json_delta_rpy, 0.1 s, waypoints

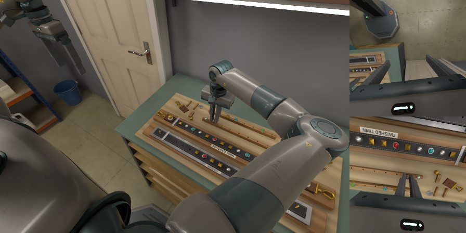R 635 -135 51, 0 0 -100, 7 100 0, 13. L 402 398 333, 0 0 -100, 0 100 0, 128. Base. Camera 118 -285 666, 54 39 -74, 51 -86 -8

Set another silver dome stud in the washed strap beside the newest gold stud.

{"right": {"position": {"x": -42.5, "y": 7.0, "z": 32.5}, "rotation": {"roll": 0.1, "pitch": 0.2, "yaw": 0.7}, "grip": 0.00}, "left": {"position": {"x": 0.0, "y": -0.5, "z": 0.6}, "rotation": {"roll": 0.1, "pitch": -0.1, "yaw": 0.0}}, "base": {"forward": -0.1, "left": -0.1, "turn_left": 0.0}}
